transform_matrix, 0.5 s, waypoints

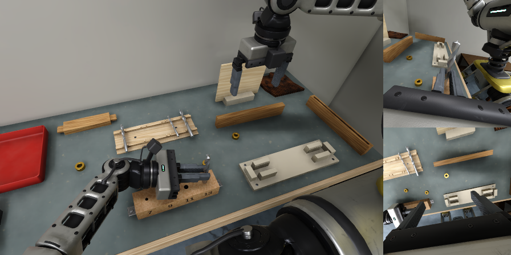R 403 10 237, 0 0 -100, 0 -100 0, 110. L 293 183 85, -17 -96 -21, -98 18 0, 12. Base. Camera 31 323 577, 63 -24 -74, -34 -94 3
right matrix: 1.000 0.000 0.001 0.403 0.000 -1.000 0.000 0.010 0.001 0.000 -1.000 0.237; gripper: 0.110
left matrix: -0.036 -0.984 -0.173 0.293 -0.202 0.177 -0.963 0.183 0.979 0.000 -0.206 0.085; gripper: 0.012
base: 0.000 0.000 0.000

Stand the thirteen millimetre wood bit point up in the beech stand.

right matrix: 1.000 0.000 0.000 0.403 0.000 -1.000 0.000 0.010 0.000 0.000 -1.000 0.237
left matrix: -0.036 -0.984 -0.173 0.293 -0.205 0.177 -0.963 0.183 0.978 0.001 -0.209 0.085; gripper: 0.027
